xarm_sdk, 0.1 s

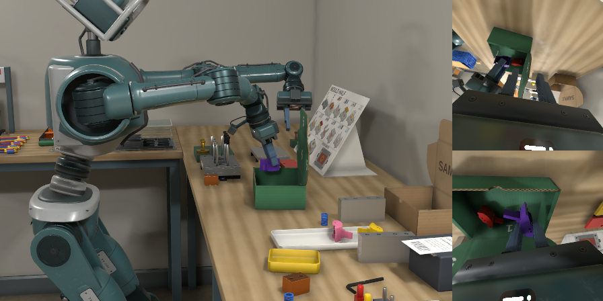R 535 109 956, 33 5 -94, -14 99 1, 23. L 629 229 1036, -7 -63 -77, 100 -10 -1, 36. Base. Camera 207 -1697 1386, 10 97 -21, 99 -10 0
right.set_servo_cartesian([534.8, 109.4, 956.3, 179.6, 19.8, -172.0])
right.set_gripper_position(174)
left.set_servo_cartesian([628.5, 229.3, 1036.4, -179.0, 39.3, 85.0])
left.set_gripper_position(281)
base.move(0.0, 0.0, 0.0)

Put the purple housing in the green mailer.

right.set_servo_cartesian([538.9, 110.9, 915.9, 179.7, 19.9, -171.4])
right.set_gripper_position(144)
left.set_servo_cartesian([628.7, 229.3, 1036.3, -179.0, 39.3, 85.0])
base.move(-0.1, -0.2, 0.0)
